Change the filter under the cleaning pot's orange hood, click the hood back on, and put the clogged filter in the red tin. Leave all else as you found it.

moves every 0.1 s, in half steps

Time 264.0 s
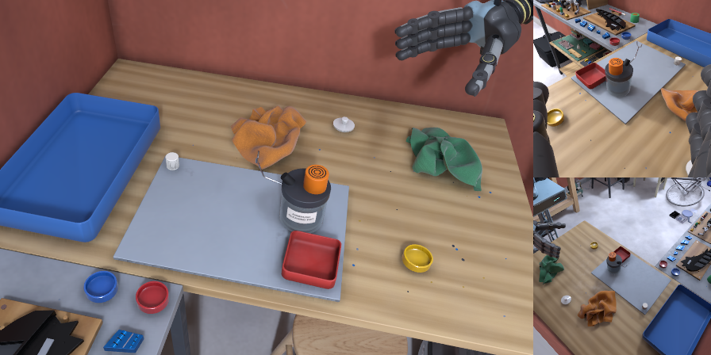C543 R589609453419535452449501586152t500408676i530590678m500590678r470590678e680480454

hold
Ri500503499r500503499
Ri500513494r500513494
Ri500520490r500520490
Ri500528482r500528482
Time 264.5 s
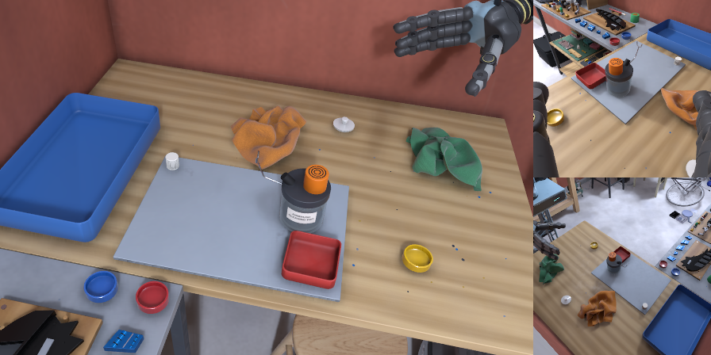C543 R589609453419535452449501586152t500408676i530605672m500590678r470605672e680480454

Ri500522485r500522485
Ri500515489r500515489
Ri500508494r500508494
hold
hold
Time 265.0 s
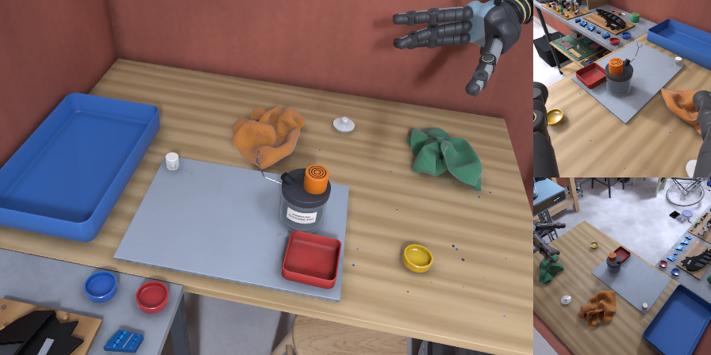C543 R589609453419535452449501586152t500407676i530624657m500590678r470624657e680480454

R494502494t500504500m500497500
R484504489502502499500t500507500m500493500
R471508480504504495500t500510500m500490500
R465510472504504495500t500511500m500489500
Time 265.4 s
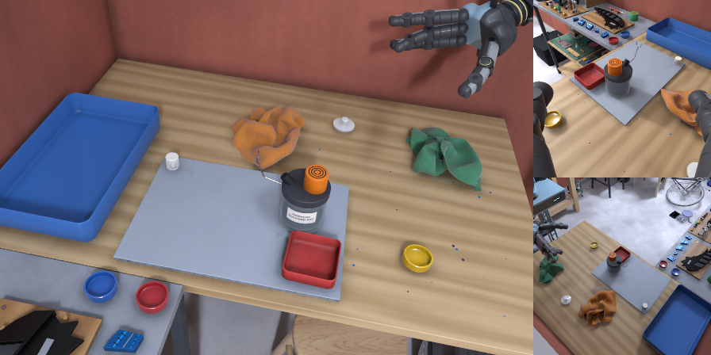C543 R586610451419536453450500587146t500414676i530625657m500583679r470625657e678480453

R457512468504504495500t500510499m500490499
R452516466506506494500t500508499m500490499
R451516464509506495500t500506499m500490499
R451516462507506496500t500506500m500489500
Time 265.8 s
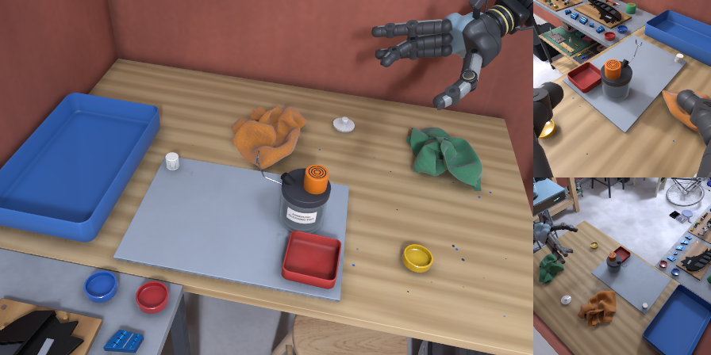C543 R576613444419541458453499588122t500425676i530625657m500570678r470625657e673480450

R449516463506506494500t500507500m500489500
R448518464506506494500t500508500m500488500
R448518461506506494500t500508500m500489500
R448518461506506494500t500509500m500494500
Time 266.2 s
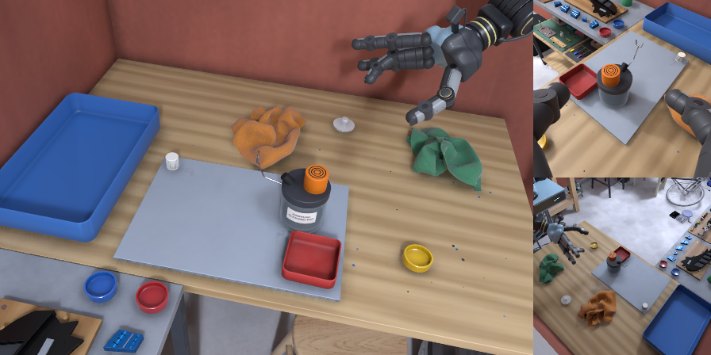C543 R566617437419545462456497590104t500431676i530625657m500558678r470625657e666481448

R449520463507506496500t500509500m500496500
R451520464507506496500t500509500
R452520463506506494500t500509500
R452522463506506494500t500504500i500498502m500487499r500498502
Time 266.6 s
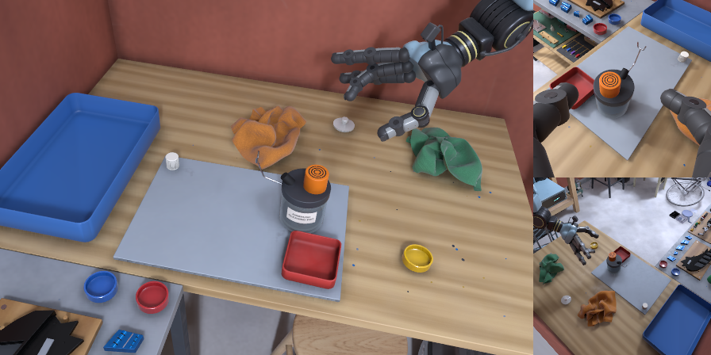C543 R554622428420551468460495591088t500441676i530625657m500553678r470625657e658483445

R453524465508506493500t500498500i500499500m500499501r500499500
R455524469509506495500t500499500
R460526468507506496500t500499500m500504501e460514484
R460526468506506494500t500504500i500505496m500503500r500505496
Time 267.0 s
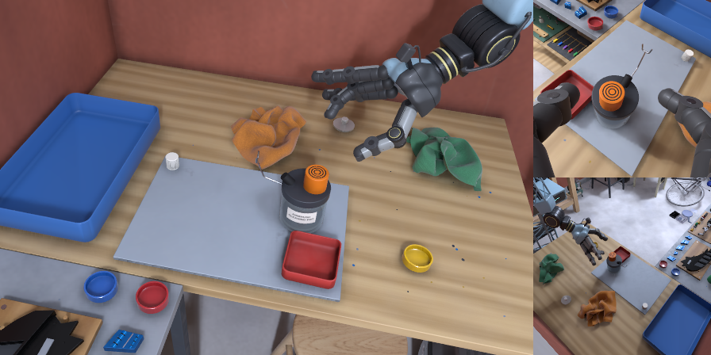C543 R544628421421555474463492593086t500442676i530620661m500551679r470620661e649485441

R462526472506504494500i500505496r500505496
R466526474506504494500
R471524480505504497500i500503497r500503497
R479520485505504497500
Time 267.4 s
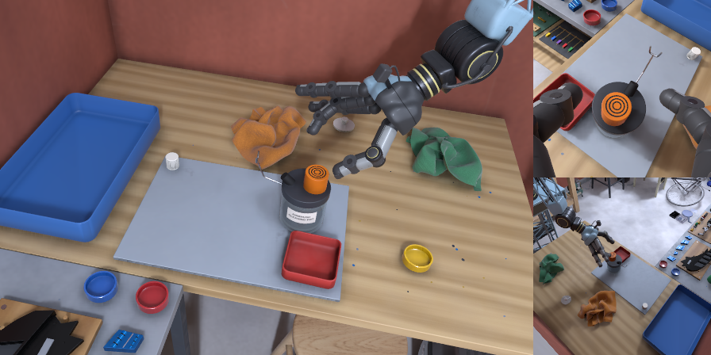C543 R536633416423559478465490593084t500445676i530624658m500552678r470624658e640489436

R483516487503504498500
R488512491503504498500
R492508495
hold
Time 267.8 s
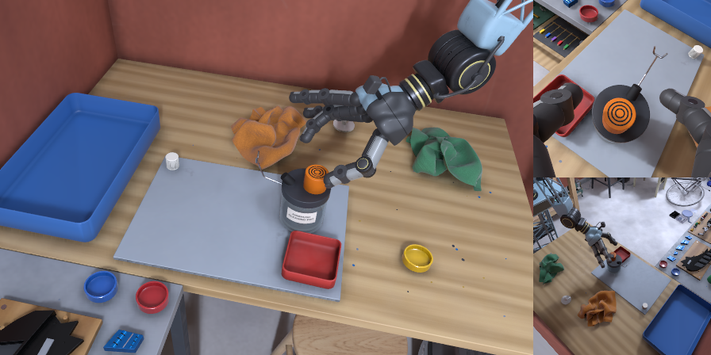C543 R533636414423561481467488594084t500445676i530625657m500552678r470625657e636490433

R500500500
hold
hold
R501506502500504500500t500503500m500496500
R505516504499508498500t500507500m500493500
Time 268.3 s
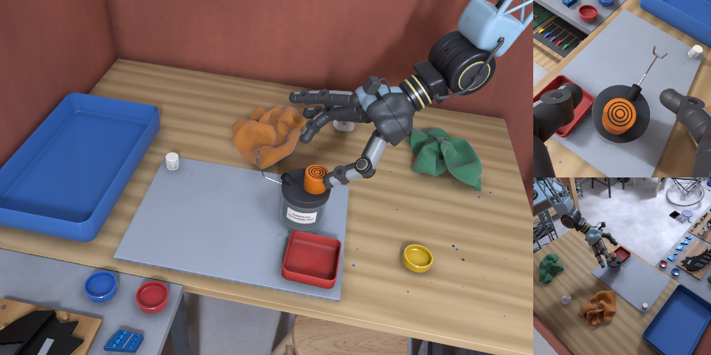C543 R533636414423561481468488594084t500445676i530625657m500552678r470625657e636490432

R506528506499512498500t500510500m500490500
R506536506500516500500t500512500m500489500e464514459
R506536506502516499500t500512500m500488500e460514442
R504524500502512499500t500512500m500488500e469508437
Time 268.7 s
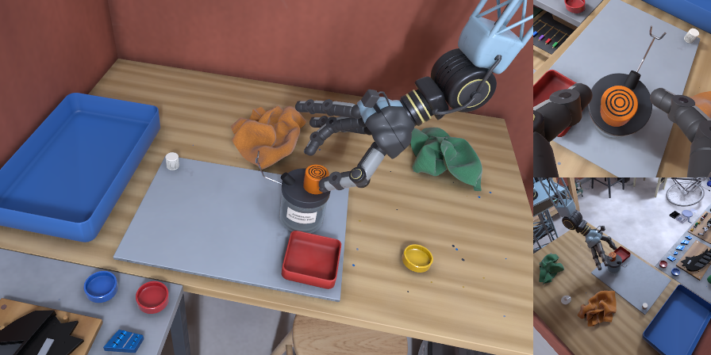C543 R535643415422561489478489597060t500457676i530625657m500540678r470625657e629493425

R503518501500510500500t500512500m500488500e474508434
R500518500500510500500t500511500m500494500e474510427
R499516498t500506500m500494500e479510434
R500514500503504501500t500503499i500499501m500495499r500499501
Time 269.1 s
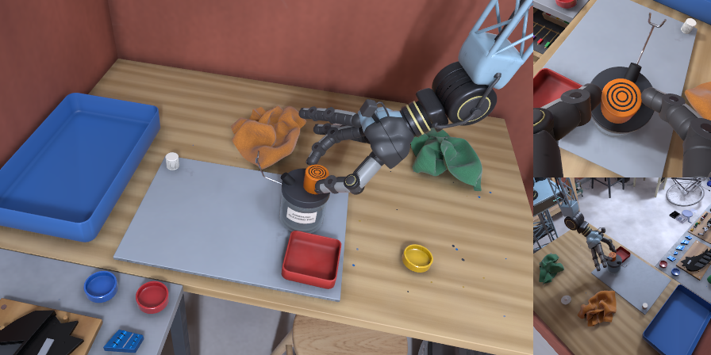C543 R535647415421561494483489598042t500467677i530625657m500531679r470625657e624495412

R501514502t500506498i500494505m500486496r500494505
Rt500512496i500493506m500479493r500493506
R501506502t500513496i500493506m500478493r500493506
Rt500514496i500492506m500478493r500492506
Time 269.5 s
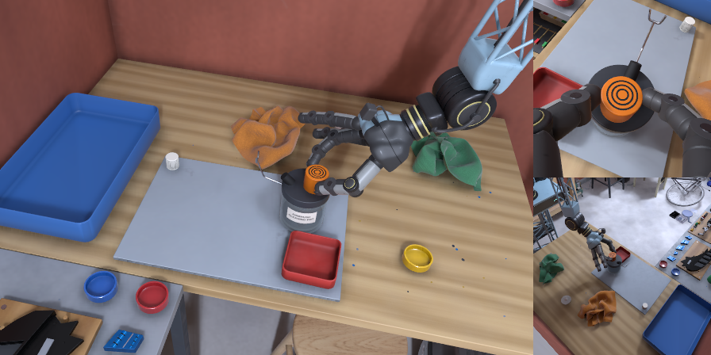C543 R535648415421561495485488598040t500467676i530619662m500530678r470619662e623496409

Ri500492506r500492506
Ri500492506m500478493r500492506
Ri500492505r500492505
R501504502i500492505r500492505
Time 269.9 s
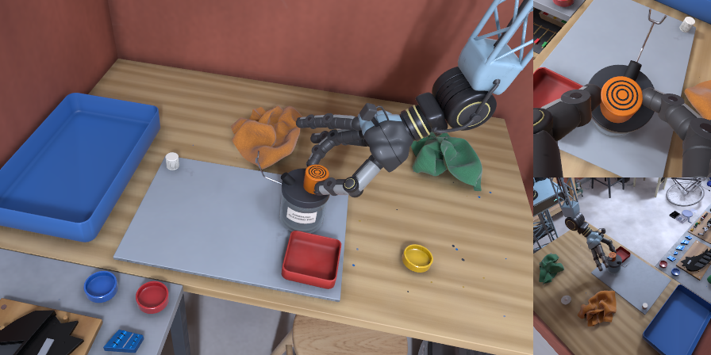C543 R535648415421561495485488598039t500467676i530610669m500530678r470610669e623496409

R501500502i500492505r500492505
R501496502i500492505r500492505
R501492502
R501490502
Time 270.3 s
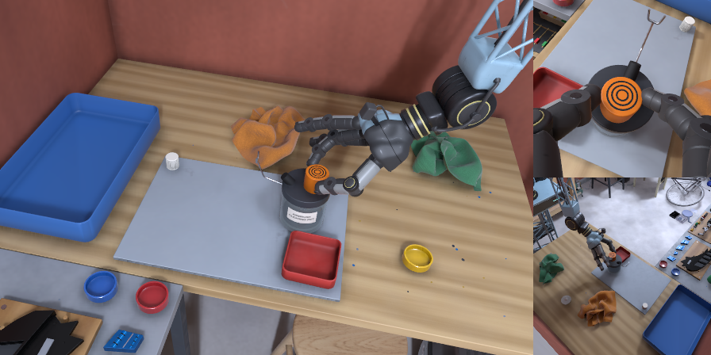C543 R535648415421561495485488598039t500467676i530601674m500530678r470601674e623495409

hold
R500498500
hold
hold
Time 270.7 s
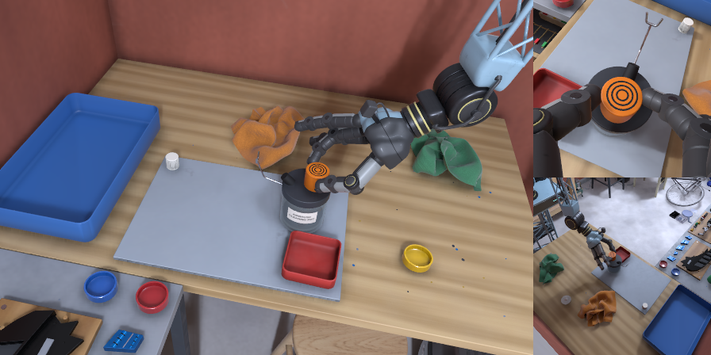C543 R535647416421561495485488598039t500467676i530599675m500530678r470599675e624495409

R500482500
R500466500
R502456499e537472487
R497454499e538472477
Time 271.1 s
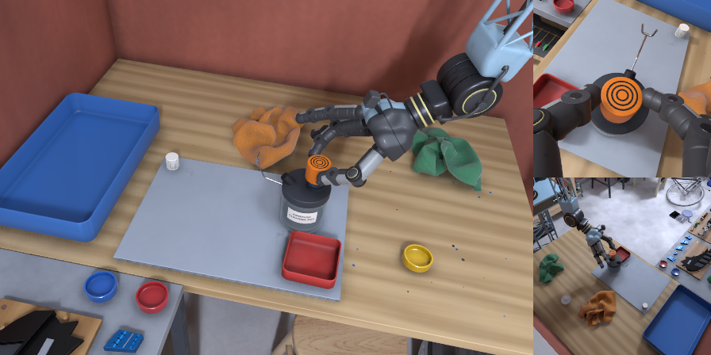C543 R535641416421561495485488598039t500467676i530599675m500530678r470599675e629491408

R480450491e536474471
R460448484e528480465
R432462476e502498464
R409480466e476516456
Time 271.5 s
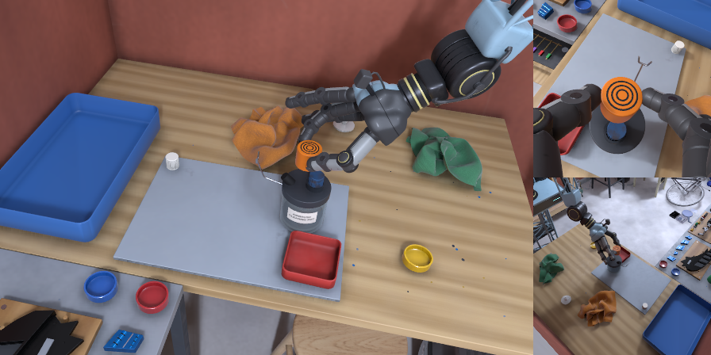C543 R527631412421561495484488598039t500467676i530599675m500530678r470599675e634487402

R398500463500502500500e458534441
R400510462500504500500e449544423
R406516464501508502500e449550419
R411520465501510502500e451554422
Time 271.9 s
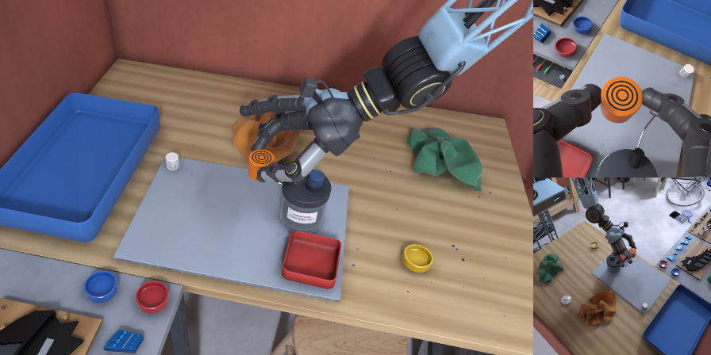C543 R505632405421562497487488598039t500467676i530599675m500530678r470599675e624496388

R414532466501512502500e450566409
R411540465501514502500e448580394
R413550464501514502500e448592391
R418558468501514502500e450596409
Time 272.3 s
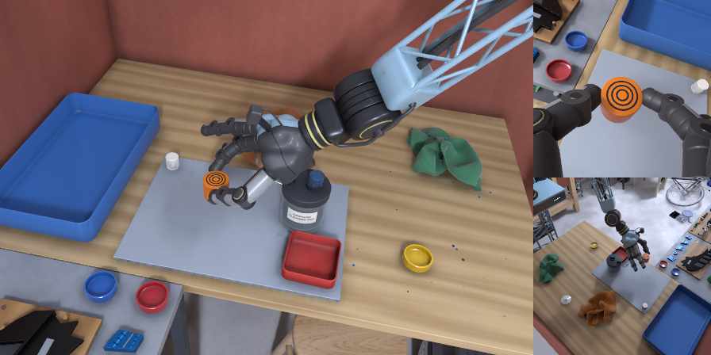C543 R486640398421562504496488599039t500467676i530599675m500530678r470599675e613511370

R440570478501514502500e457600416
R466584486501514502500e466606409
R486592492501512502500e475612401
R495590496501512502500e482614404
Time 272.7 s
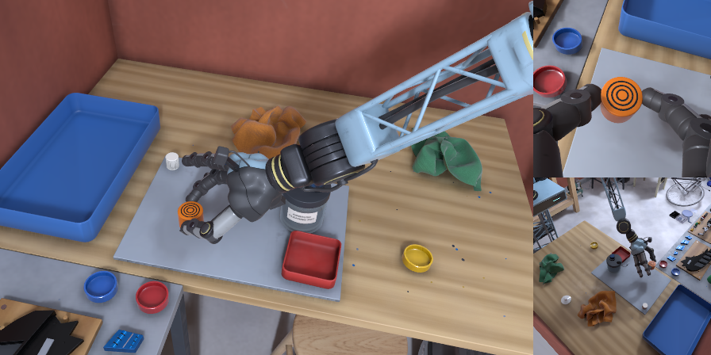C543 R477654394422562510504488599039t500467676i530599675m500530678r470599675e605532353

R501582502501510502500e491606415
R501562502501508502500e495584438
R504544502e497560460
R502530503e499542475
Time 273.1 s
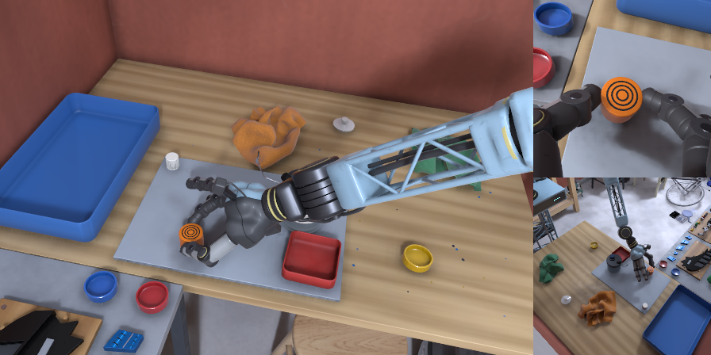C543 R476670394423561515510488599039t500467676i530599675m500530678r470599675e603549340

R503522501e498530485
Re499514494
hold
hold
R501506502
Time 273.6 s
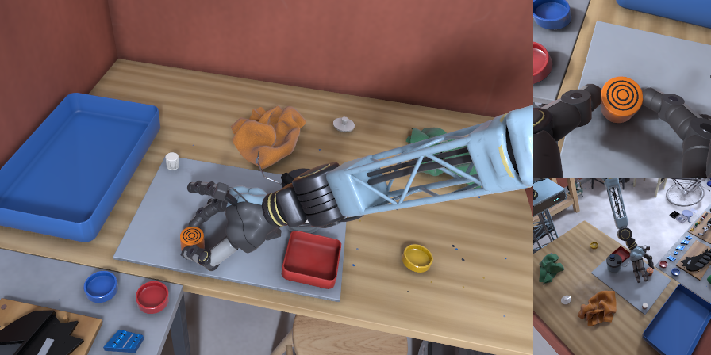C543 R476672394422561516510488599039t500467676i530599675m500530678r470599675e603553338

Rt500508498m500486496
Rt500501500m500498500e501506495
R501504502t500499500m500501500
hold
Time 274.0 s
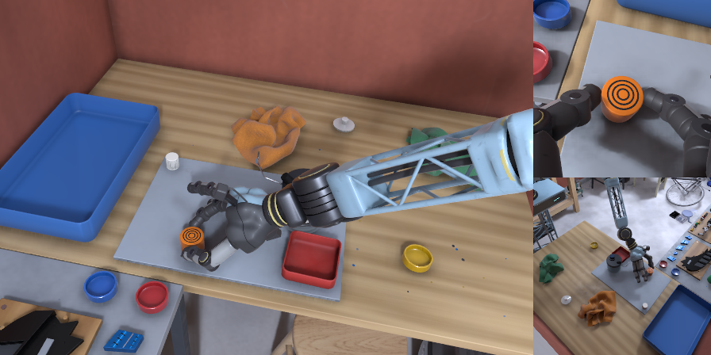C543 R477672394422561516510488599043t500466676i530599675m500532678r470599675e604553337

Rt500499500
Rt500499500m500500499
R500494500t500496500m500503500e504498495
R500480500t500491500i500512493m500509500r500512493e508494490
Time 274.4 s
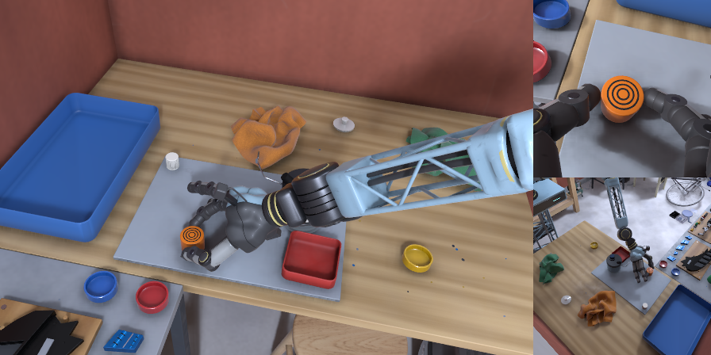C543 R477672395423561516510488599046t500464676i530599675m500533678r470599675e604553337

R500458500t500491500i500518488m500509500r500518488e516480488
R499432498t500495500i500518488m500506500r500518488e522468487
R500412500499500498500i500515489m500502500r500515489e528450492
R500398500498500497500i500510492r500510492e530420515
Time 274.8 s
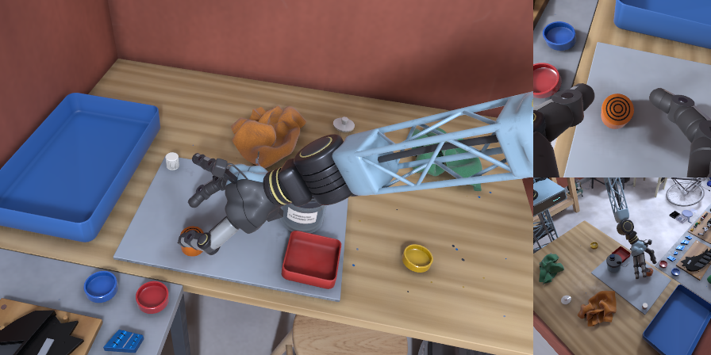C543 R477657394423562515510488599060t500458676i530620661m500541678r470620661e608547335

R502390503e531408528
R509392506499500498500i500503497r500503497e532404537
R527410510498500497500i500502498r500502498e536406537
R557434521e544420523
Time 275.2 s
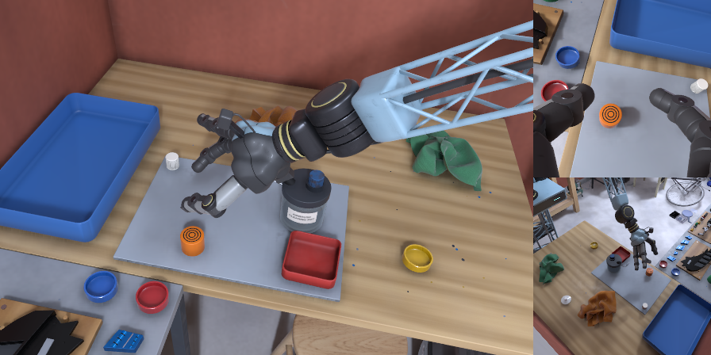C543 R481636396424563514510490599060t500458676i530622660m500541678r470622660e616527341

R585458533498500497500i500504497r500504496e550438502
R599476536r500504496e548454490
R602492537498502497500i500502498e543464486
R604504540498502497500i500501499e538474486
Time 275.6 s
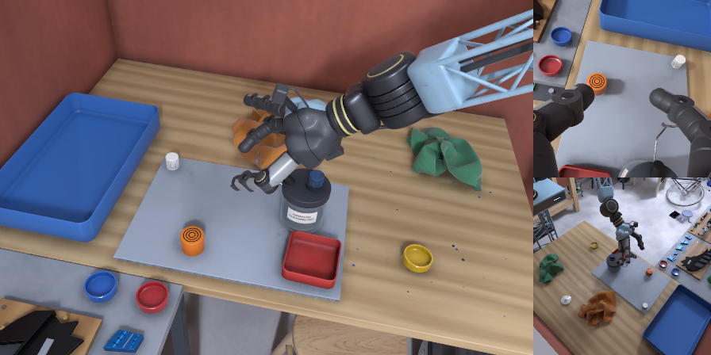C543 R502631403425565514511491599060t500458676i530625657m500541678r470622659e626516339

R604510540498500497500r500504496e532480488
R605516539498500497500
R600520538498500497500
R594526536
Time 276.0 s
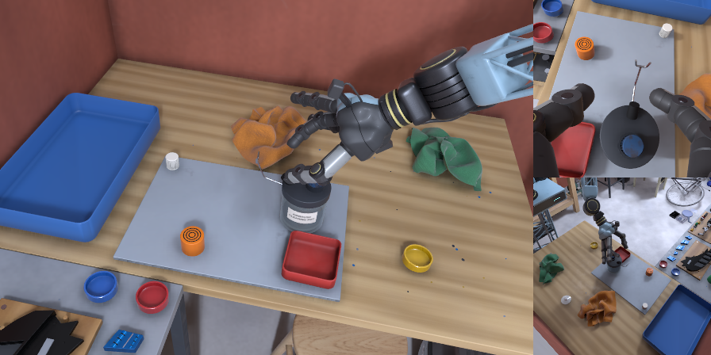C543 R524635411426566513510492599060t500458676i530625657m500541678r470622659e632513336

R580530531499500498500
R555532521
R531526512499502498500
R513514506
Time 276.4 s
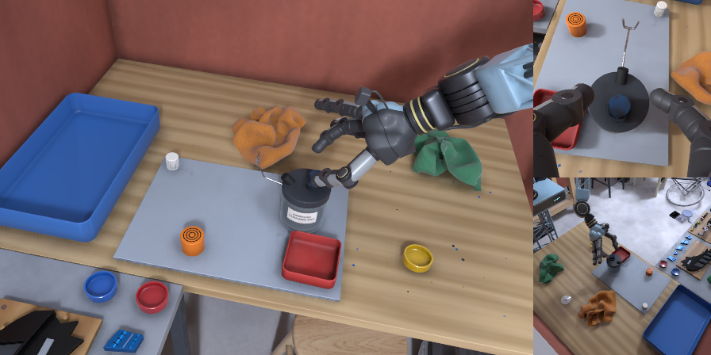C543 R535641415427567513511493599060t500458676i530625657m500541678r470622659e631516333

hold
hold
hold
R500510500t500503500m500497500r500503497
R501522502t500506500m500494500
